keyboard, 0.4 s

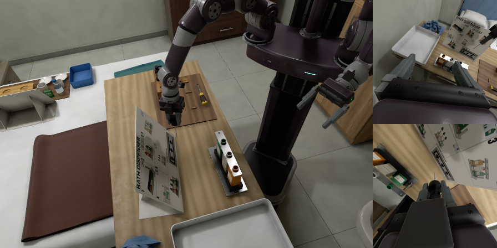R -105 807 704, 1 99 -11, -96 4 26, 31. L 379 638 558, -72 55 -43, -52 0 86, 94. Base. Camera 1062, -5 76 65, 100 7 0

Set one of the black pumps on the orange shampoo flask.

R> d57 r6 s63 k2 q43 j4 x31
